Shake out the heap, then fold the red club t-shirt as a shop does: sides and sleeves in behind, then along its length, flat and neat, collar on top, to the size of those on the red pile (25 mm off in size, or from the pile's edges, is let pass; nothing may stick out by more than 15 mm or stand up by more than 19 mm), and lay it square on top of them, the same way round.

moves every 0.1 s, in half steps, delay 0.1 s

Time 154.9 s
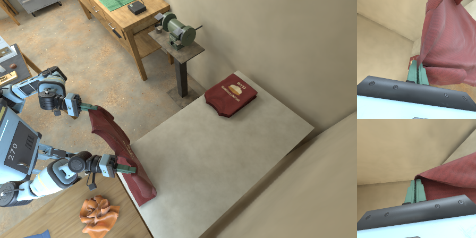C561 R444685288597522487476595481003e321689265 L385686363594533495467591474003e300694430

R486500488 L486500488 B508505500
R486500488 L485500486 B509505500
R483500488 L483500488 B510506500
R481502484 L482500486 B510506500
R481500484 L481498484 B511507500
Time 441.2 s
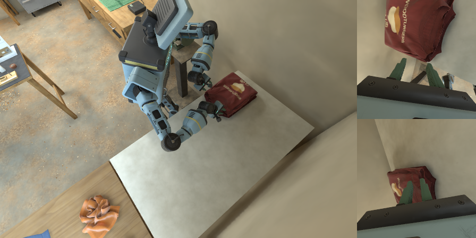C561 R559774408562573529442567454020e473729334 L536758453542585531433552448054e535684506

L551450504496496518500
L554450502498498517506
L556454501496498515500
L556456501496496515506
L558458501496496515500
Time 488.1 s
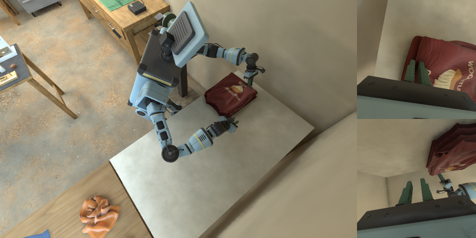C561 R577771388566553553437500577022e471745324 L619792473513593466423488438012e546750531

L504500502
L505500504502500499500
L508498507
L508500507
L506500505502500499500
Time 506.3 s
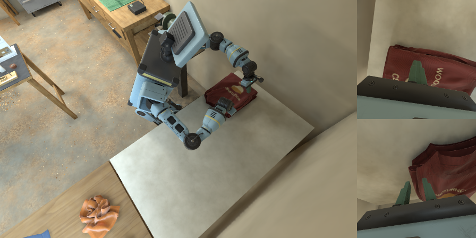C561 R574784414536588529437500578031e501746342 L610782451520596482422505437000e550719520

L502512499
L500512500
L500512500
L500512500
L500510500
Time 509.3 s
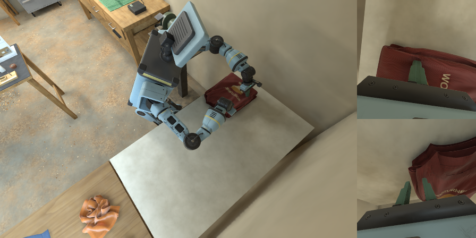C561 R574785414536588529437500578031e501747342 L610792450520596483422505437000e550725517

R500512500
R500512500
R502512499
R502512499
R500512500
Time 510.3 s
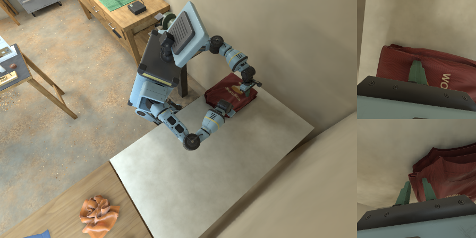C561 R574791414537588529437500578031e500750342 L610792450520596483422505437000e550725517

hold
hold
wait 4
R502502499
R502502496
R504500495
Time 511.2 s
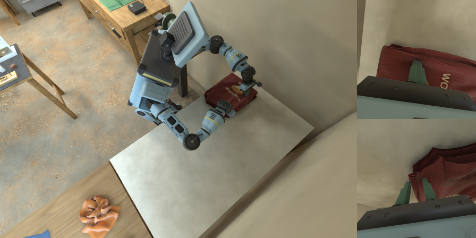C561 R574791414536588529437500578031e500749342 L610792450520596483422505437000e550724518

R505500494
R505502494
R505502494
R505502494
R506502495500500500500
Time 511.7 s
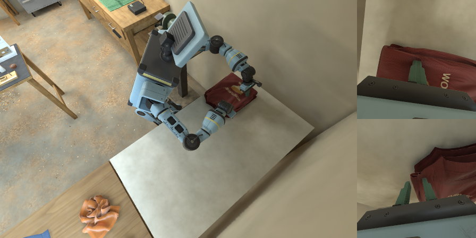C561 R575791413536588529437500578031e500749342 L610792450520596483422505437000e550724518

R505500496
R505500496
hold
R502502499
hold
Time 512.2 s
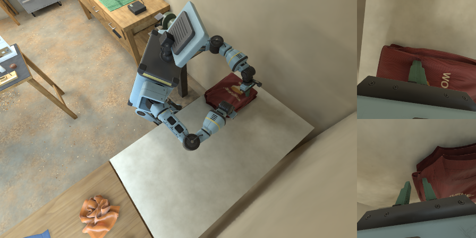C561 R576791412536588529437500578031e500749342 L610792450520596483422505437000e550724517

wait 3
R502490499 L500488500501500502510
R502480499501498502500 L498472501
R504470502502498503500 L497452502501500502500
R506468505502498506500 L495440506505500504513
R510476507503496508500 L490436510509500506500
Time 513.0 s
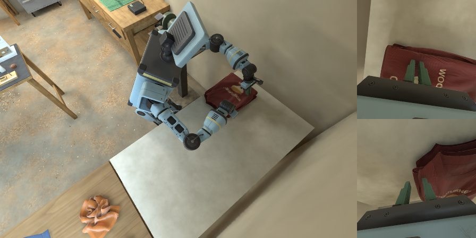C561 R576785412534589531436497577031e502747342 L610782451519597485422505437023e550720518

R514490509503496508500 L488438514512500509516
R518500514504496509500 L486440518514500512500
R523500520506494511500 L481442522516498511518e494460485
R528500527506494511500 L479442526516498511500e493458488
R531500531504496509500 L475444529516500511516
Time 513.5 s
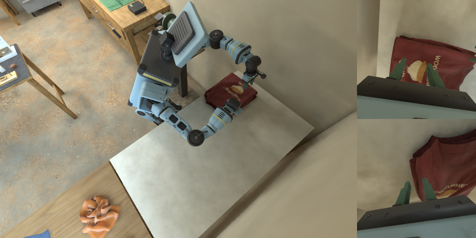C561 R583784418523590537433487573031e509746349 L605764457509600500423507437062e548710515

R535500533504496509500 L473448533516500511500
R542498536506496508500 L471448535516498511515
R545498539506496508500 L469452536516498511500
R543500540504496509500 L469454536514500509507
R535500533502498506500 L474466532510500507500
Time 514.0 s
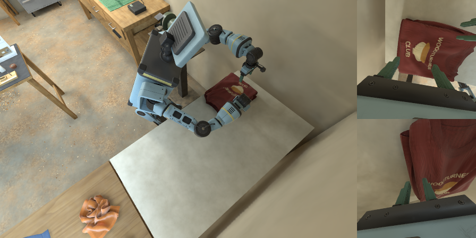C561 R594784428513590542432477569031e519744364 L597751467500599514422509438090e547702517

R526498525502498503500 L481478524508498507500
R514500512 L490488510
R504500502500500500500
hold
hold
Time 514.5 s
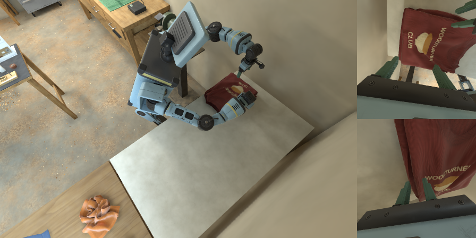C561 R596784430512590543431476569031e522743370 L595749469498599516423508437090e546700519

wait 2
R500502500
R500506500
R503510500
R503512500
R502512499
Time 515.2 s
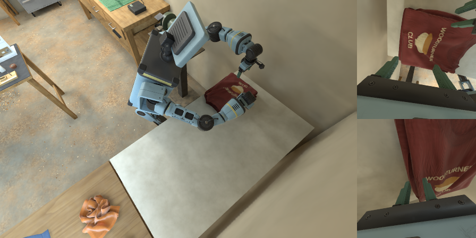C561 R597785431512590543431476569031e522744370 L595749469498599516423508437090e546700519

R502512499
R500512500
R500512500
R502512499
R503512500
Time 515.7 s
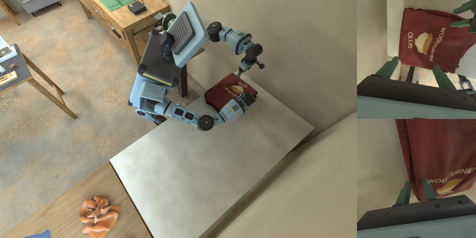C561 R597789430512590543432476569031e522745371 L595749469498599516423508437090e546700519

R501512502
R500510500
R502510499
R502512499
R501512502
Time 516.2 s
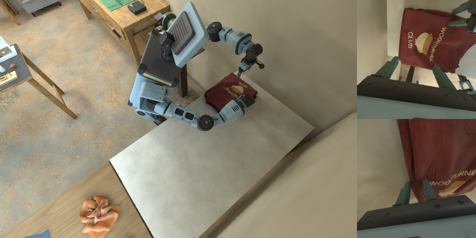C561 R597791430512590543432476569031e522747371 L595749469498599516423508437090e546700519

R501510502
R500506500500500500497
R500498500500500500509
hold
hold
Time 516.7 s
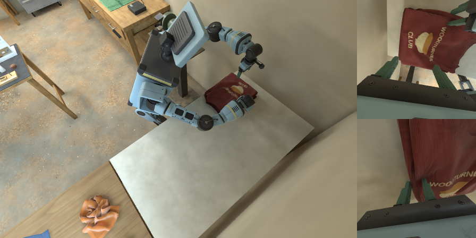C561 R597792430512589543432476569030e522747371 L595749469498599516423508437090e546700519

hold
hold
hold
hold
R500502500500500500494
R500500500
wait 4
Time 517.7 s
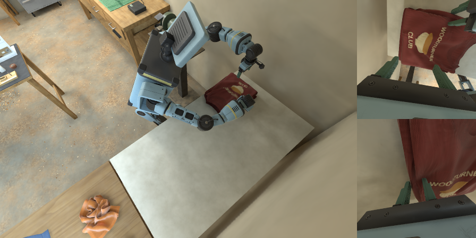C561 R597792430512589543432476569024e522747371 L595749469498599516423508437090e546700519

hold
hold
R500502500500500500497
hold
R502500499
hold
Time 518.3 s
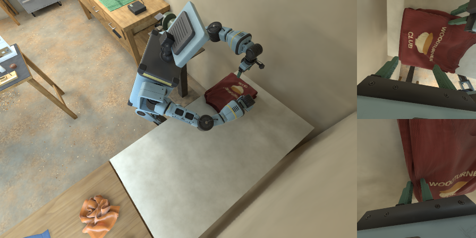C561 R597792430512589543432476569021e522747371 L595749469498599516423508437090e546700519

R500500500500500500496
hold
R500500500
hold
R500500500500500500497
hold
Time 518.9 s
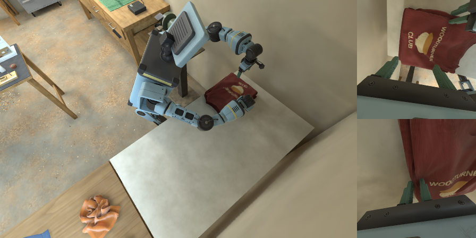C561 R597792430512589543432476569015e522747371 L595749469498599516423508437090e546700519

hold
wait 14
L486508505500500500491
L472518513498500501474
R500500500 L460528520
L450538523496500501478
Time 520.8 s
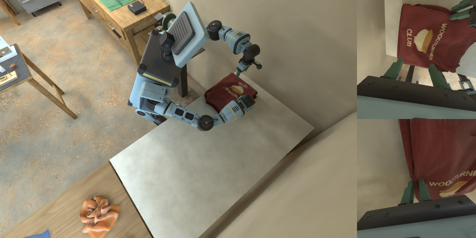C561 R597792430512589543432476569015e522747371 L590752471498599515423508437064e547701526

L445544524496500501500
L445548524497500502477e496512558
L448550521495500504500e496514551
L452554519495500504482e496522548
L453556518496500501500e497526542
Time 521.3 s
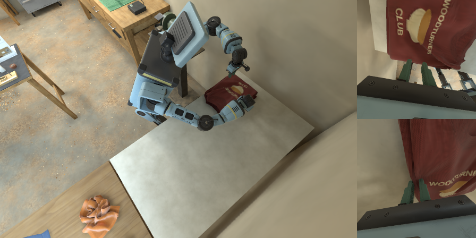C561 R597792430512589543432476569015e522746371 L575766477496599511422504437014e546705542

L456558515496500501494e497522535
L461562515495500504500
L464560512495500504495
L472552509
L480536507498500501500
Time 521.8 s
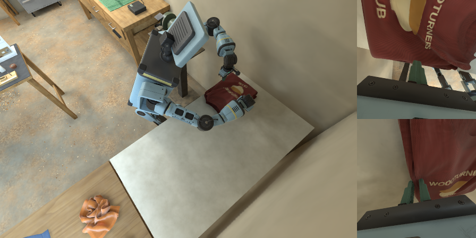C561 R597792430512589543432476569015e522747371 L565781481495600507422501437000e545712550

L490520503
hold
hold
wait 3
L501504502
L501510502
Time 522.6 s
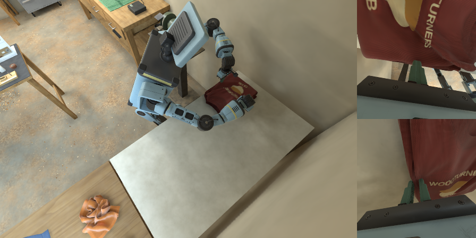C561 R597792430512589543432476569015e522747371 L564784481495600507422500437000e545714551

L500512500
L502512499
L502512499
L500510500
L500510500
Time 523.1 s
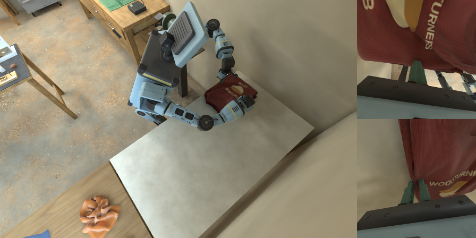C561 R597792430512589543432476569015e522747371 L564787481495600507422500437000e546716550

L500512500
L500512500
L500512500
L500512500
L500510500
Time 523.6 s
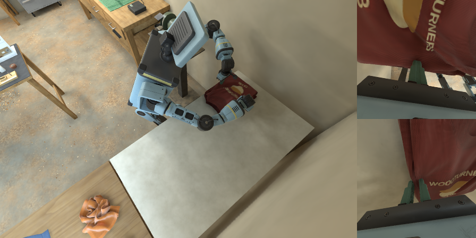C561 R597792430512589543432476569015e522747371 L564790481495600507422500437000e546717550

L500510500
L501512502
L501512502e500500500
L500510500e500498497
R500500500 L500500500
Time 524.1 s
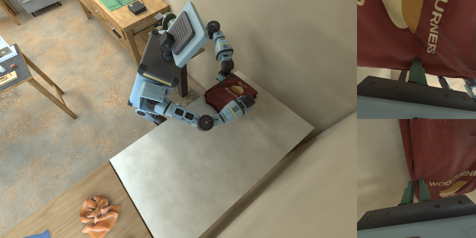C561 R597792430512589543432476569015e522746371 L564793481495600507422500437000e546718550

hold
hold
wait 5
R500502500
L500502503
L496502505
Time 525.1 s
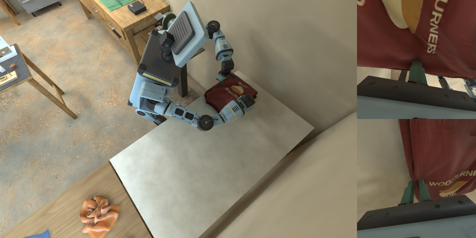C561 R597792430512589543432476569015e521746371 L564792482495600507422500437000e546718550

L496502505
L498502507
L496502508
L496502508
L495502506
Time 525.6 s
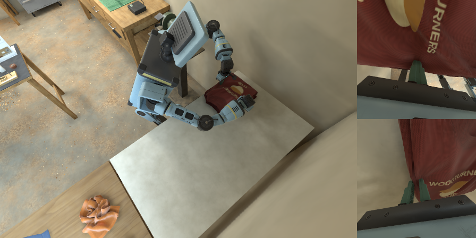C561 R597792430512589543432476569015e521746371 L563792483495600507422500437000e546718552

L495502506
L496502508
L496502508
L496502505
L496502505
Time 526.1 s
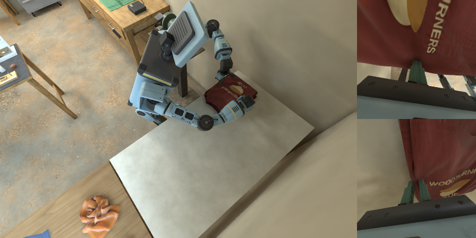C561 R597792430512589543432476569015e521746371 L562792484495600507422500437000e545718553

hold
L498502504
hold
hold
R501488494 L498488501
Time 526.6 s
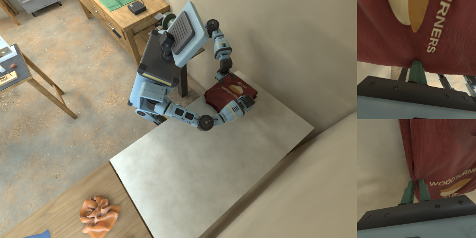C561 R597792430512589543432476569015e521746371 L562792485495600507422500437000e545718554

R502476489500500500504 L497474502
R498462477501502494500 L490462497
R492456466503502488506 L484458489
R486456455506504481500 L478462474
R481466452509504478505 L470470460
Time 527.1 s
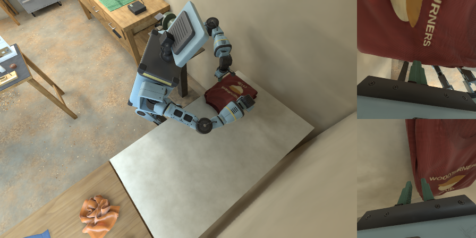C561 R596782423520587544431481570025e517744361 L559783483495600507422500437000e545713553

R477474450509504478500 L465482454
R476476448508504477503 L465488454
R474478449509506476500 L467494460e509492463
R474480449512506476500 L469498463e508492464
R471482449513506478500 L469502466e506492465
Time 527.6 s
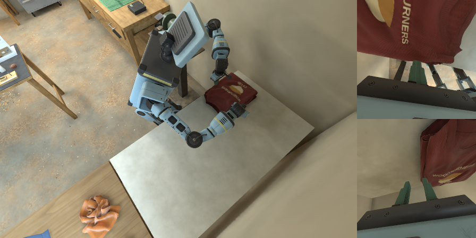C561 R589776409541576550432490572033e501749342 L550780471495600507422500437000e547711543

R473480448512506476504 L472502466e506496468
R471488449510506477500 L471506469
R471486449512506479500 L473506470
R471484449513506478500 L474506472
R470490450512506479503 L476508475
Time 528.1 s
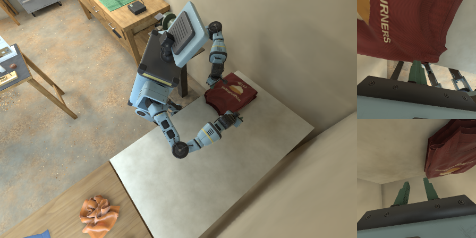C561 R582771394560559554435497576037e480750329 L542781463495600507422500437000e549711535

R475492461510504483500 L482506479
R484496472506504488500 L486506485
R492500486502502493500
R496500495 L499502498501500502500
hold
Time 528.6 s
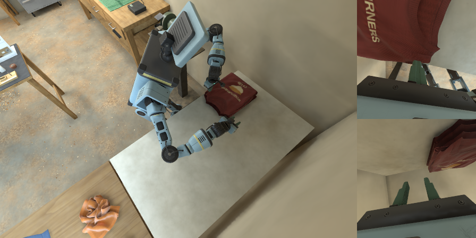C561 R577770387567550554437500578040e470749324 L539783459494600507422500437000e549712531

hold
hold
L502504499
L502508496
L501512494
L499512496499500498500
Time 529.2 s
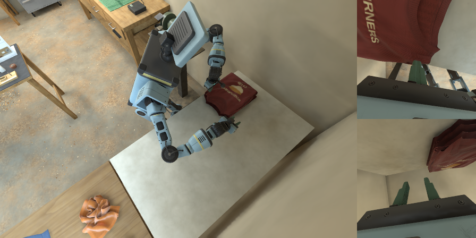C561 R577770387567550554437500578040e470749324 L539784459494600507422500437000e549713530

L499510496
L500510497
L502512499
L502512499
L500510500
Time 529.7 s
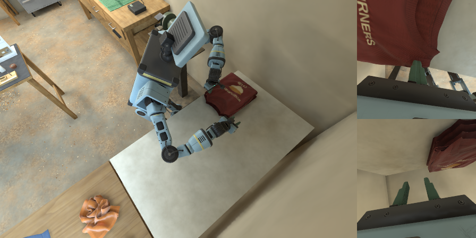C561 R577770387567550554437500578040e470749324 L539787458495600507422500437000e549715529

L500510500
L498512501
L498512501
L498512501
L500510500
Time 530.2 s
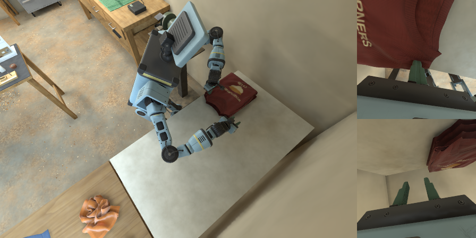C561 R577770387567550554437500578040e470749324 L539790458495600507422500437000e550717529

L498512501
L498512501
L497512502e500502497
L497512502e500496500
L500500500
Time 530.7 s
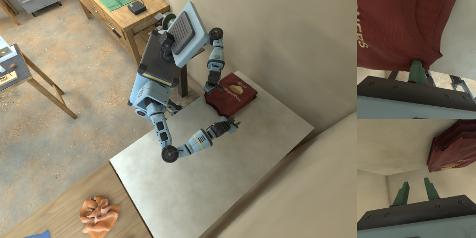C561 R577770387567551554437500578040e470749324 L538793458495600506422500437000e550717529

hold
hold
hold
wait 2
L500500503
L498500507
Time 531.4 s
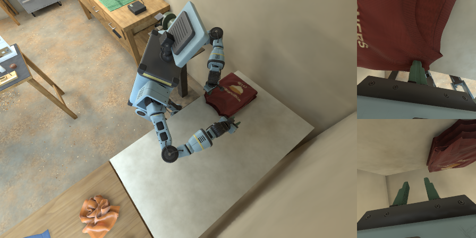C561 R577770387567550554437500578040e470749324 L538792458495600506422500437000e550717529

L498502507
L498502507
L496502508
L496502508
L498502507
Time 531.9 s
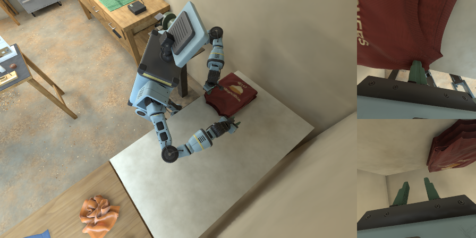C561 R577770387567550554437500578040e470749324 L538792460495600506422500437000e550717531

L498502507
L496502508
L496502508
L498502507
L498502507
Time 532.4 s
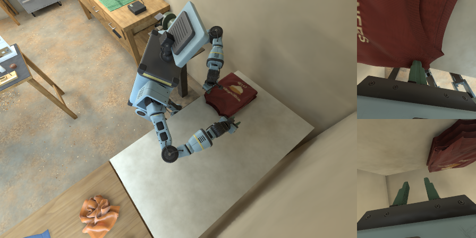C561 R577770387567550554437500578040e470749324 L537792461495600506422500437000e549716532

hold
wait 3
L502502503
L504502505
L505502506
L505500506
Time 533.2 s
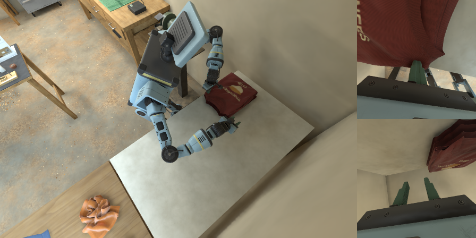C561 R577770387567550554437500578040e470749324 L537792462495600506422500437000e549717533

L505498504
L505494504
L505488504
L505482504
L502486503
